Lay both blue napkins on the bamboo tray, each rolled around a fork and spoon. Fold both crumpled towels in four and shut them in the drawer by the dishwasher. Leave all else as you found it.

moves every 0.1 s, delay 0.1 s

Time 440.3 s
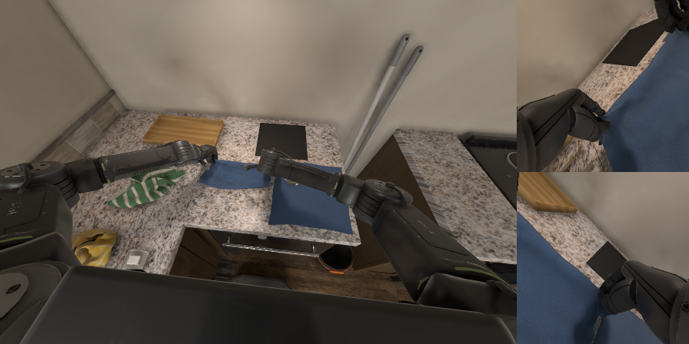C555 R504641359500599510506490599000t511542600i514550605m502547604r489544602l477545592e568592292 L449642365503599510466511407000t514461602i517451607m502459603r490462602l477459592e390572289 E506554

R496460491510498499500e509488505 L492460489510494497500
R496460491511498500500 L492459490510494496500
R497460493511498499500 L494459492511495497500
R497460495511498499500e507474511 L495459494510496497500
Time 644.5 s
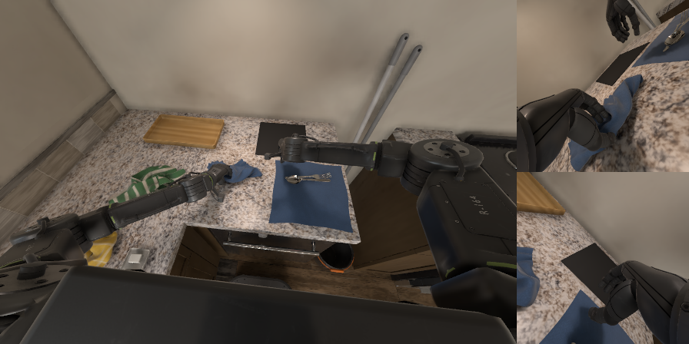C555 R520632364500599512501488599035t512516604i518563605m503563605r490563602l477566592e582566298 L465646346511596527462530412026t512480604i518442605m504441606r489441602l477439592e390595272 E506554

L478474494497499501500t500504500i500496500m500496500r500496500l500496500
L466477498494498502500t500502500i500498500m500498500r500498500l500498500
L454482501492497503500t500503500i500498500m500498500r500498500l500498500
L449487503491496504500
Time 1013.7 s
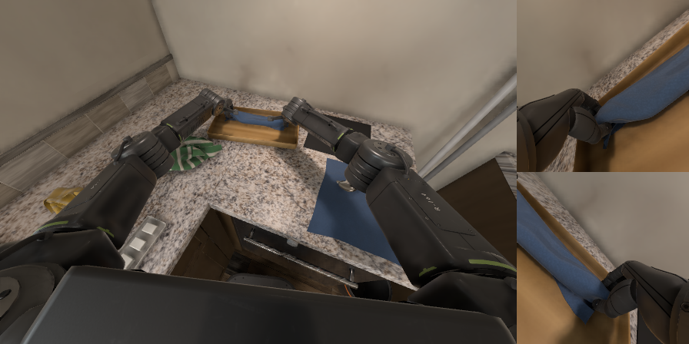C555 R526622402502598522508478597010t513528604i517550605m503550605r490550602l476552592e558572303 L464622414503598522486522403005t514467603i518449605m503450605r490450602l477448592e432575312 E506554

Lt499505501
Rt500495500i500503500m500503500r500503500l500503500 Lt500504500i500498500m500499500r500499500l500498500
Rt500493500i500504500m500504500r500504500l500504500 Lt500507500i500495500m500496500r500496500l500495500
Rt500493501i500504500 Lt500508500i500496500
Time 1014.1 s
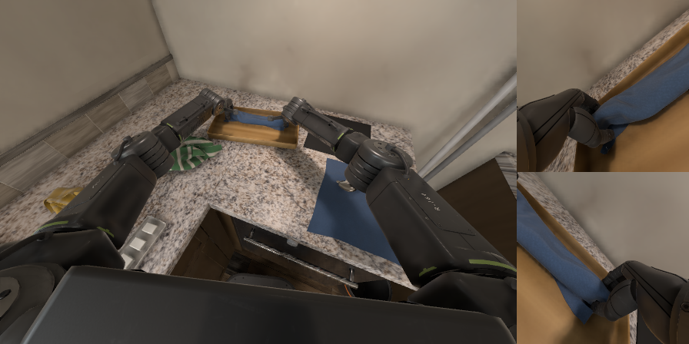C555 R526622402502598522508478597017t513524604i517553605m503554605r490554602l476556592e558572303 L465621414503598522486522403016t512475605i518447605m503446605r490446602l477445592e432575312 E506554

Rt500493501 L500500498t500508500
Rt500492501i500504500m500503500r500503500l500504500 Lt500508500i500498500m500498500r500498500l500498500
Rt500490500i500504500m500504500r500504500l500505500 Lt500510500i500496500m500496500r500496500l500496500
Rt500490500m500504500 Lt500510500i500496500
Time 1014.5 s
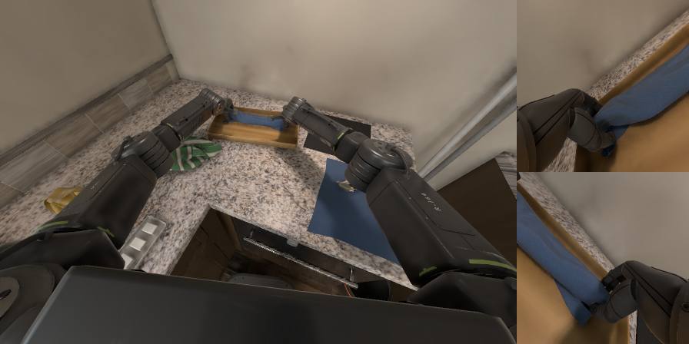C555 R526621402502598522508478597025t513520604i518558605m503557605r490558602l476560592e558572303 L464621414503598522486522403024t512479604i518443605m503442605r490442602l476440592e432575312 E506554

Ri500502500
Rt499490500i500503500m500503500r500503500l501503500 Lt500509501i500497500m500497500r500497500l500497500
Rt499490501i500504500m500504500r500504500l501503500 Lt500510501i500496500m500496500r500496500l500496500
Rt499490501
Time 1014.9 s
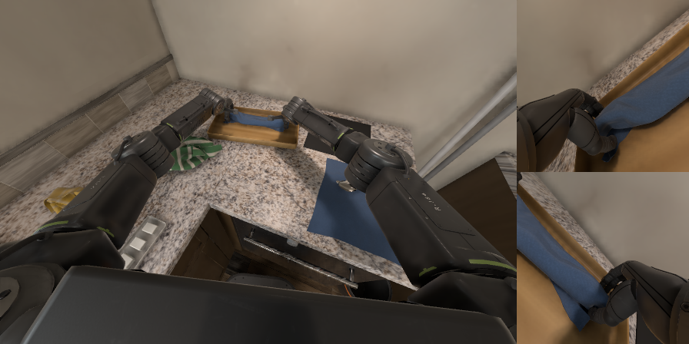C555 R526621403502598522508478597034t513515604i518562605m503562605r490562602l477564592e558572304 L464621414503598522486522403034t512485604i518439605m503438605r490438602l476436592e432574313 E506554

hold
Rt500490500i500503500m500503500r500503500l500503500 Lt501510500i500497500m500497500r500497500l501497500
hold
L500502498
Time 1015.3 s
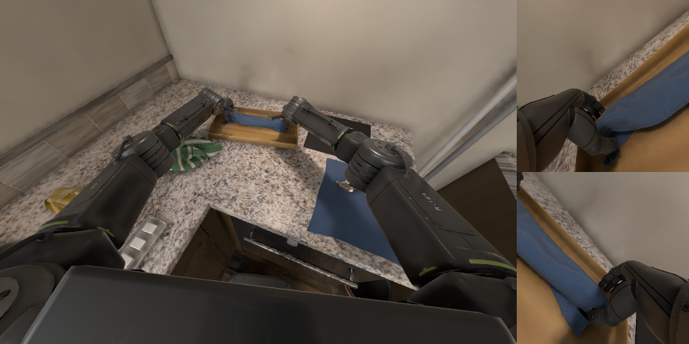C555 R526621403502598522508478597041t513512604i518565605m503565605r490565602l477567592e558572304 L465621414503598522486522403041t512488604i518435605m503435606r490435602l477432592e433574313 E506554

R500502498
R500501498t500491500i500502500m500502500r500502500l500502500 L500501498t500509500i500498500m500498500r500498500l500499500
R502498498 L498499499
R504494498t500491500i500502500m500502500r500503500l500502500 L497494499t500509500i500498500m500498500r500497500l500498500
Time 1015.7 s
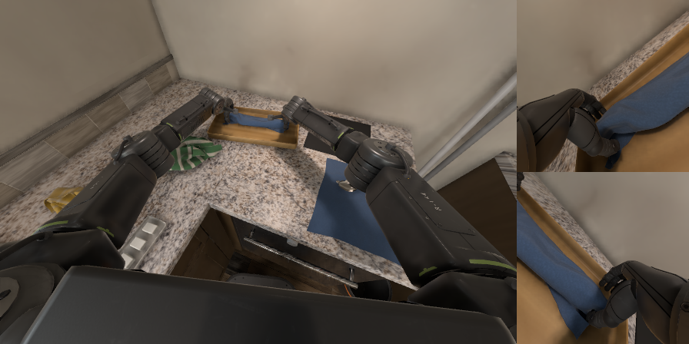C555 R526621403502598522508478597046t513509604i518567605m503568605r489568602l477569592e558572304 L465621414503598521486522403046t513491604i518433605m503432606r490432602l477430592e432574313 E506554

R506486498e509491501 L494487500
R507479497t499497500i500501500l500501500 L493479499t500503500i500499500
R507474495t500505500 L493475497t500495500
R507475493t500507500 L495474495t500493500
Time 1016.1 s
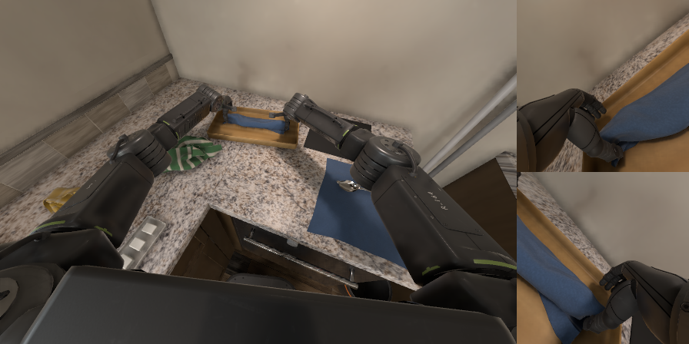C555 R527618402502598522508478597056t512501604i518569605m503569605r489570602l477572592e561569303 L463618414503598521486522403056t513499604i518431605m503431606r490430602l477428592e430573312 E506554

R504477491t500507500 L497476492t500493500
R503480490 L496478490
R501481488499500500500 L496482488499500500500e486493499
R500483487 L495484488
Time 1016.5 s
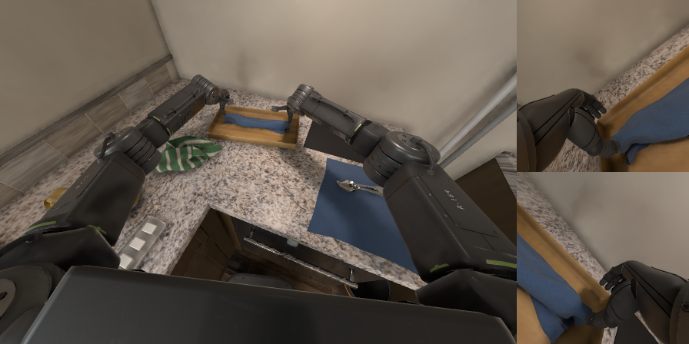C555 R529610400502598522508478597049t512508604i518570605m503569605r489570602l477572592e567566303 L461610413503598522486522403049t513492604i518431605m503431606r490430602l477428592e425571312 E506554

R499486488498500500500 L496487489498500500500
R499491491 L497490491
R500494494
L500496497
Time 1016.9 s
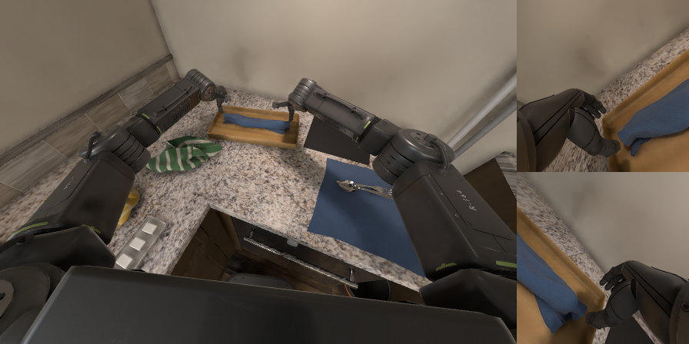C555 R528605397502598521508479598049t512508604i518570605m503569605r489570602l477572592e570565303 L460605410503598520486521403048t513492604i518431605m503431606r490430602l477428592e420569311 E506554

L501498498
hold
hold
hold
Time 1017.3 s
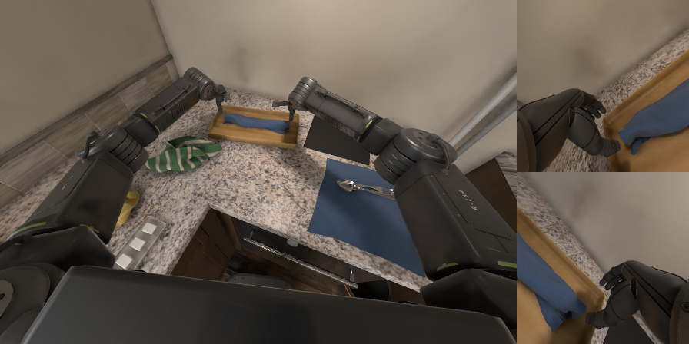C555 R528605396502598520508480598049t512508604i518570605m503569605r489570602l477572592e571564302 L460605409503598520486520403048t513492604i518431605m503431606r490430602l477428592e420569311 E506554

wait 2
R500496499e498496501 L500495498e503495501
R500489499e498489501 L500489498e503489501
R500480498e498481501 L500479498e503481501
R500471498e498475501 L500472498e504475502
R501468498e498472501 L500468498e504471502
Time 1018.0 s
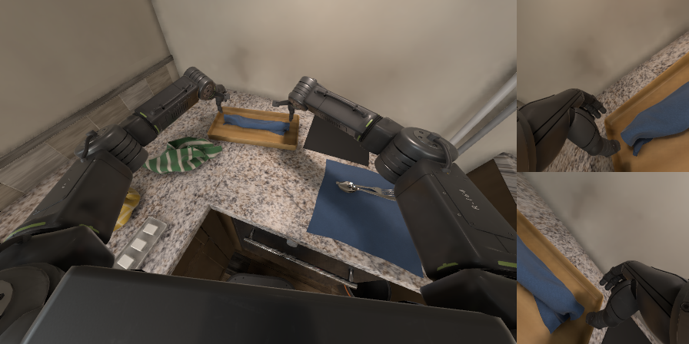C555 R528604396502598520508480598049t512508604i518570605m503569605r489570602l477572592e571564302 L460604409503598520486520403048t513492604i518431605m503431606r490430602l477428592e420569310 E506554

R501468498e498471501 L501468498e504470502
R501469498e498472501 L501469499e504471502
R500472499e498474501 L501472499e504474502
R500477499e497478501 L500476498e504478501
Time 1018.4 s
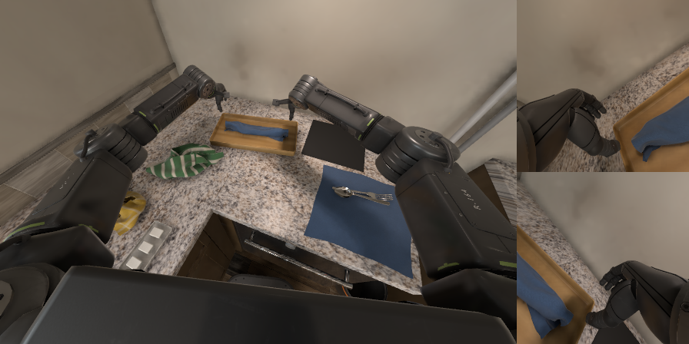C555 R528603396502598520508480598049t512508604i518570605m503569605r489570602l477572592e571563303 L460603409503598520486520403048t513492604i518431605m503431606r490430602l477428592e420568311 E506554

R500477499e497478500 L500476498e503477501
R500477498e497478500 L500476498e503476501
R501475498e498477500 L500475498e504475501
R501474498e498475500 L500474498e504474501
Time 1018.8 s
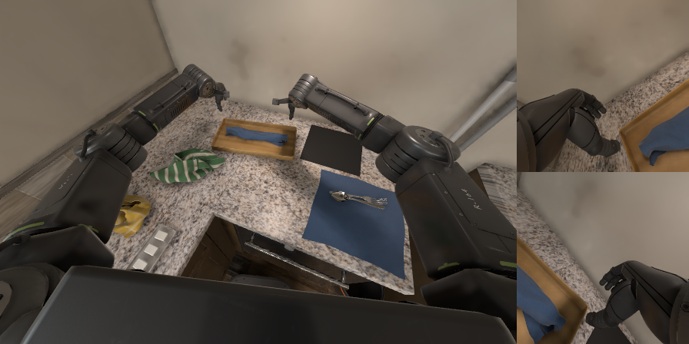C555 R528603396502598520508480598049t512508604i518570605m503569605r489570602l477572592e571563302 L460603409503598520486520403048t513492604i518431605m503431606r490430602l477428592e420568311 E506554

R501476498e497475500 L501476498e504475501
R500481498e497478500 L501481498e505478501
hold
hold
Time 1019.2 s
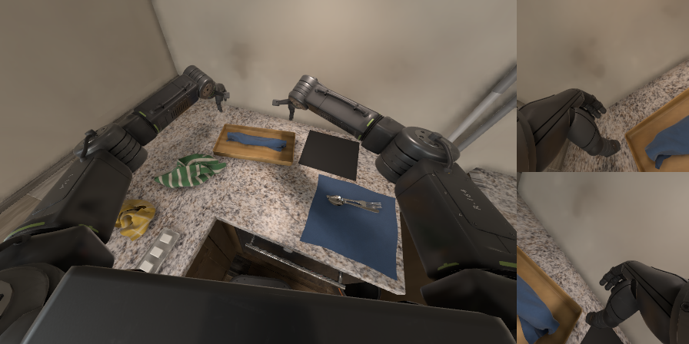C555 R528604396502598520508480598049t512508604i518570605m503569605r489570602l477572592e571564302 L460604409503598520486520403048t513492604i518431605m503431606r490430602l477428592e420568311 E506554

hold
R501498499
hold
hold
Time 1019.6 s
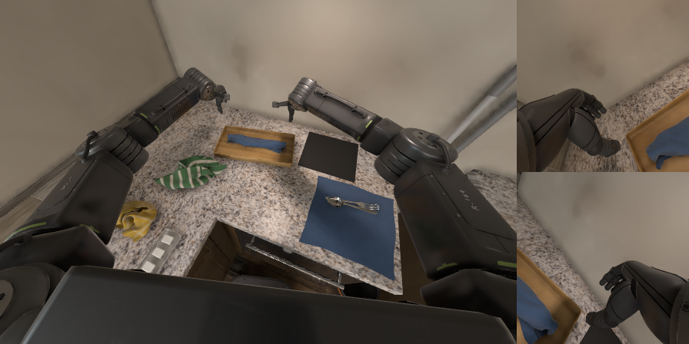C555 R528605396502598520508480598049t512508604i518570605m503569605r489570602l477572592e571564302 L460605409503598520486520403048t513492604i518431605m503431606r490430602l477428592e420569310 E506554

hold
B498496496
B494485484
R502499498 B488471469
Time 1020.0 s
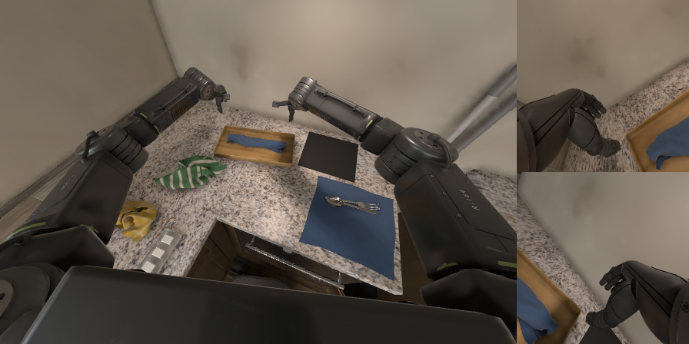C555 R529605396503598520508480598049t512508604i518570605m503569605r489570602l477572592e572564302 L460605409503598520486520403048t513492604i518431605m503431606r490430602l477428592e420569310 E506554

B483458455
B478449445
B476444440
B476445441
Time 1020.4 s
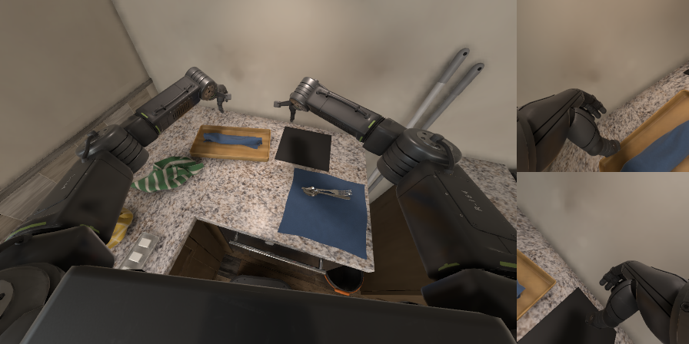C555 R530605395503598520508480598049t512508604i518570605m503569605r489570602l477572592e574564301 L461605408503598520486520403048t513492604i518431605m503431606r490430602l477428592e421569309 E506554

B479451447
B483461457
B489473471
B495488486
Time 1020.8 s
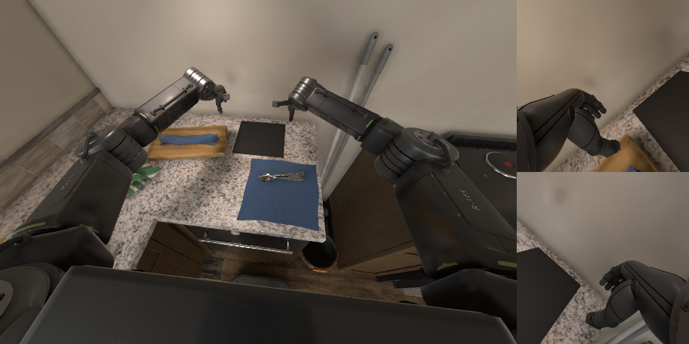C555 R528604396502598520508480598049t512508604i518570605m503569605r489570602l477572592e568564303 L459604409502598520486520403048t513492604i518431605m503431606r490430602l477428592e417569311 E506554

R495500501500500500500
hold
hold
hold
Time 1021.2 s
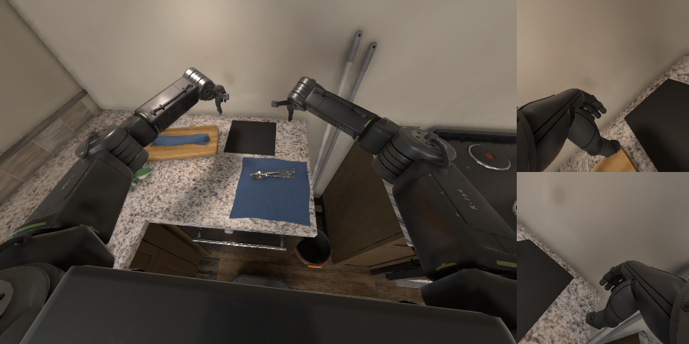C555 R528605396502598520508480598049t512508604i518570605m503569605r489570602l477572592e570564302 L459605409503598520486520403048t513492604i518431605m503431606r490430602l477428592e420569310 E506554

hold
hold
hold
hold
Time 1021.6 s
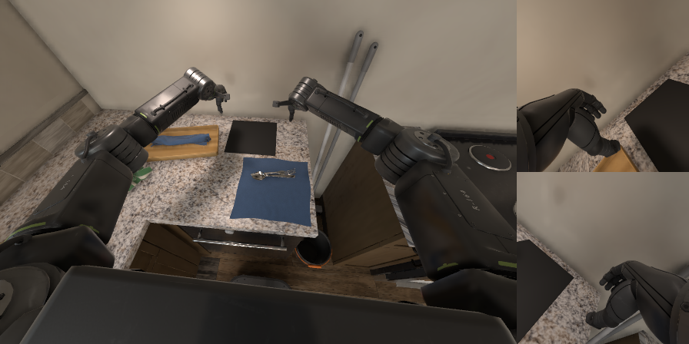C555 R528605396502598520508480598049t512508604i518570605m503569605r489570602l477572592e571564302 L460604409503598520486520403048t513492604i518431605m503431606r490430602l477428592e419569311 E506554

hold
hold
hold
hold
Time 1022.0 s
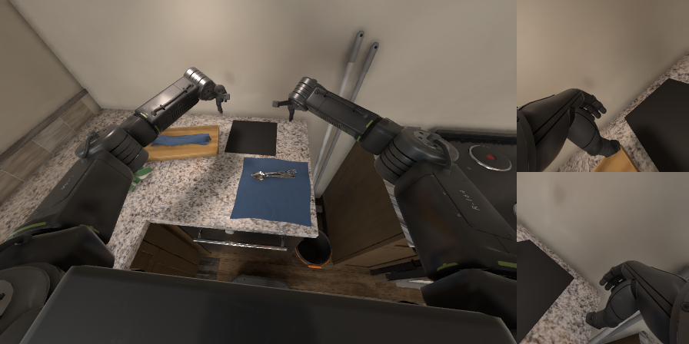C555 R528605396502598520508480598049t512508604i518570605m503569605r489570602l477572592e571564302 L460605409503598520486520403048t513492604i518431605m503431606r490430602l477428592e420569310 E506554

R504503493 L504503492
R506508488499500500500t500501500i500499500r500499500l500499500 L507507486499499500500t500499500m500501500r500501500l500501500
R511515481498500500500 L513514477498499500500
R515520476497499500500l500499500 L517519471497498501500
